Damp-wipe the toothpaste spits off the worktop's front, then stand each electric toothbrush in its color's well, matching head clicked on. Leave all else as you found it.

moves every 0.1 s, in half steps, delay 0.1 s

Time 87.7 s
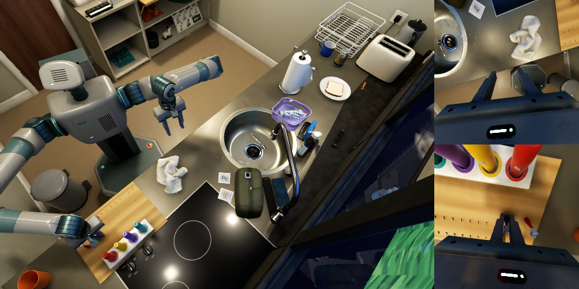C561 R385783284500600500430500428014e301709297 L464738396506600493419500441060e503703466

R522398508e528454519
R539394515e547448524
R556392520
R569390524
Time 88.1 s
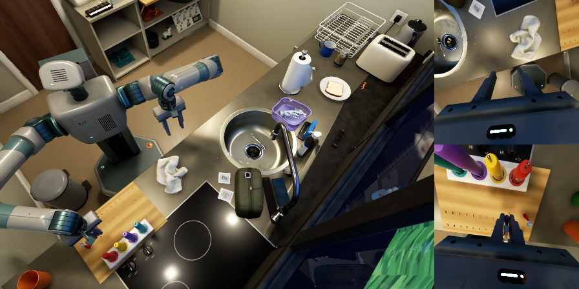C561 R390767285500600500430500428014e306701300 L464738396506600493419500441060e503704466

R574390526
R574388526
R574390526e591454541
R575394521e595456546
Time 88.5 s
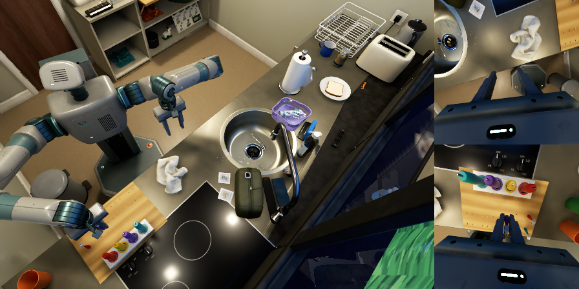C561 R402750289500600500430500428014e319693305 L464738396506600493419500441060e503704466

R574404515
R575422497
R573440479
R572460457
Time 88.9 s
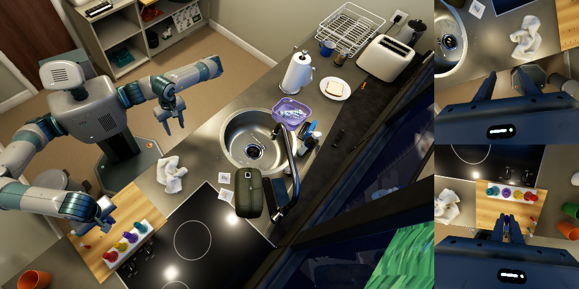C561 R414736289500600500430500428014e334689312 L464738396506600493419500441060e503703466

R566478448
R547498457
R524512475
R506514491
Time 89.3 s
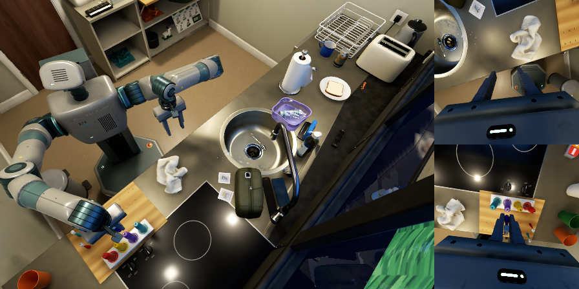C561 R423735282500600501430500428014e349693317 L464738396505600493419500441060e503703466

hold
R496504501
hold
hold
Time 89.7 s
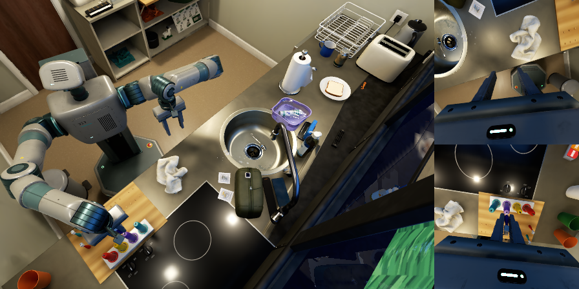C561 R423736282500600500430500428014e349693317 L464738396506600493419500441060e503703466

hold
R496512501
R496526499
R496536499
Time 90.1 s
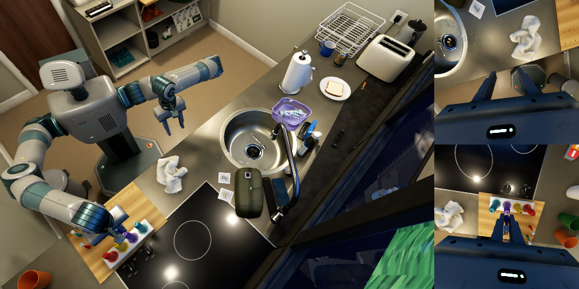C561 R423737282500600500430500428014e348694316 L464738396505600493419500441060e503703466

R496536501
R496528501
R496522501
hold
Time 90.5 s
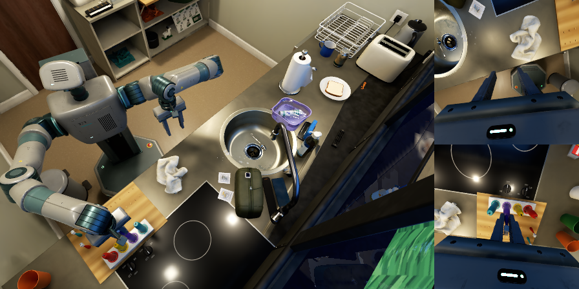C561 R423743282500600500430500428014e347696314 L464738396505600493419500441060e503703466

hold
hold
hold
R496512503
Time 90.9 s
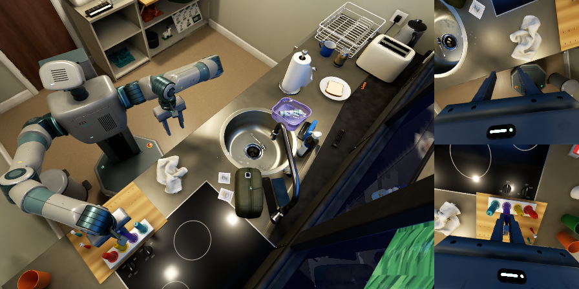C561 R423744282500600500430500428014e346696313 L464738396506600493419500441060e503703466

R496522503
R496528501
R496532501
R498534500
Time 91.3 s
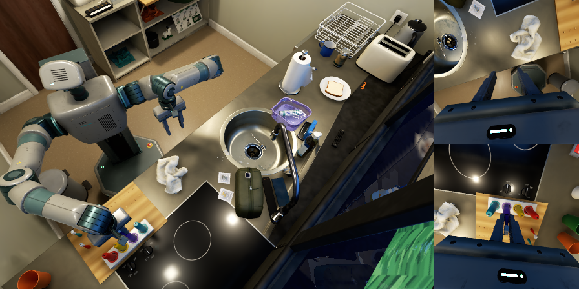C561 R423745282500600499430500428014e345697312 L464738396506600493419500441060e503703466

R498538500e499514492
R498534498
hold
hold
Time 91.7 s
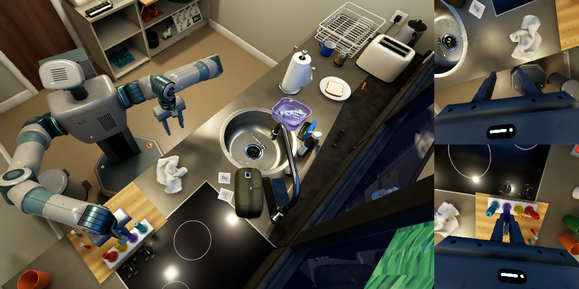C561 R423746282501600499430500428014e345697312 L463738396506600493419500441060e503703466

hold
R498516498
R498504498502500502518
R498502498
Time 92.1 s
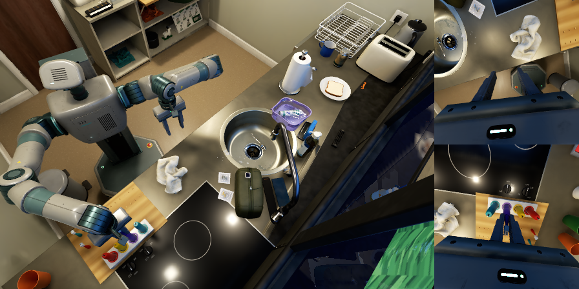C561 R423747282500600500430500428028e345697312 L464738396506600493419500441060e503704465

hold
hold
R492488510
R474490525
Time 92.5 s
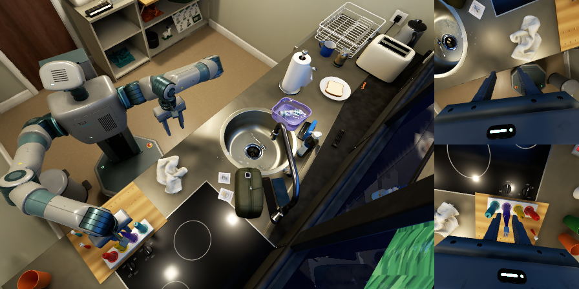C561 R423747282500600500430500428032e345697312 L464737396506600493419500441060e503703466

R452490539
R428494543
R412502532
R399520506e395496468
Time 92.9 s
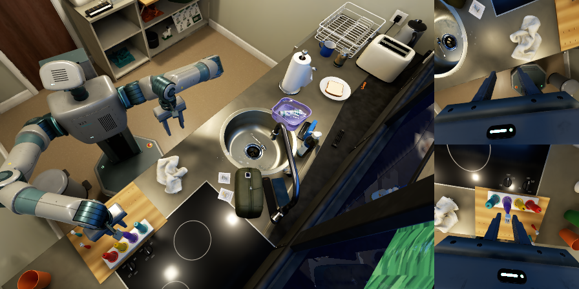C561 R415746287500600500430500428032e333693309 L464738396505600493419500441060e503703466

R393540478e392512464
R386552461e392524462
R384558454e392532464
R382558452e393536468
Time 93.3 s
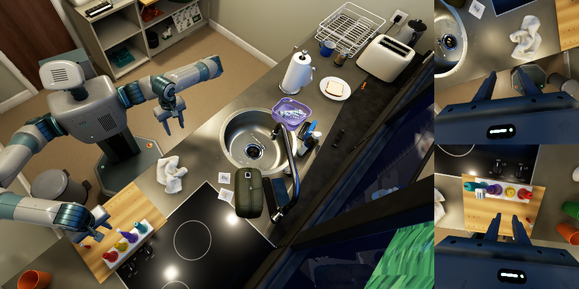C561 R398753283500600500430500428032e316695304 L464738396505600493419500441060e503703466

R383558450e395540472
R383558450e396544476
R388556453e405540482
R417542466
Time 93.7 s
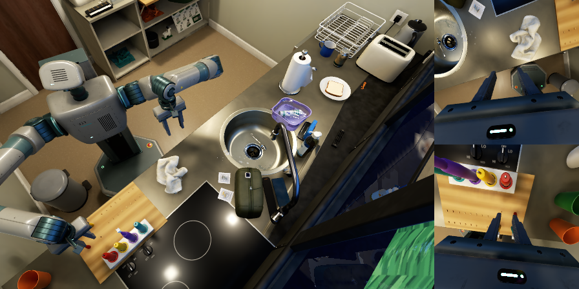C561 R380762275500600500430500428032e299701300 L464738396505600493419500441060e503703466

hold
R481508493
hold
hold
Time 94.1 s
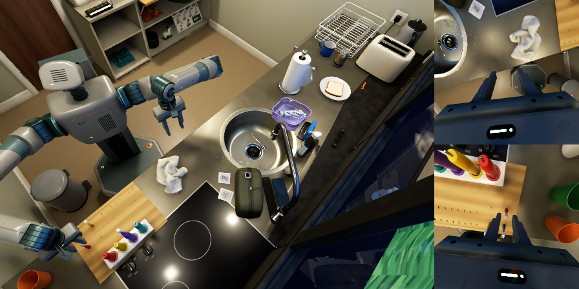C561 R375765272500600500430500428032e294703299 L464738396506600493419500441060e503704466

hold
R496534503
R496570503
R497600505
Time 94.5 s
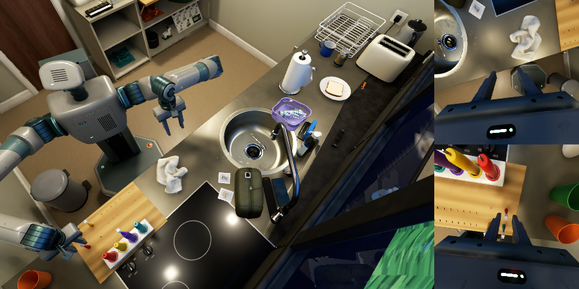C561 R374769273500600500430500428032e293705299 L464738396506600493419500441060e503704466

R499608504
R499588504e500538486
R499562504
R498532502
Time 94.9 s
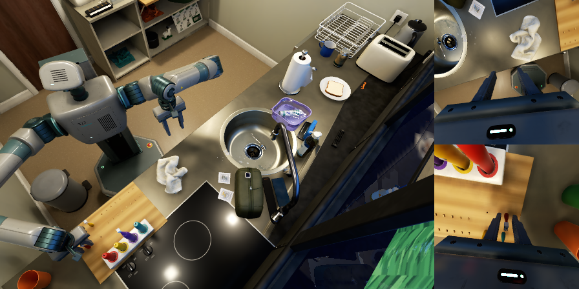C561 R374784273500600500430500428032e293712296 L464738396506600493419500441060e503703466

hold
R498504500
hold
R498500502500500500468
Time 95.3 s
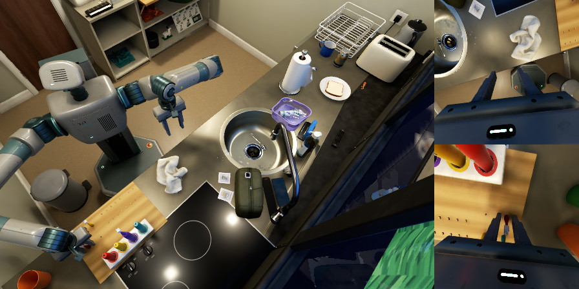C561 R374786273500600500430500428032e292712296 L464738396506600493419500441060e503703466

hold
R498498502
hold
R498494500
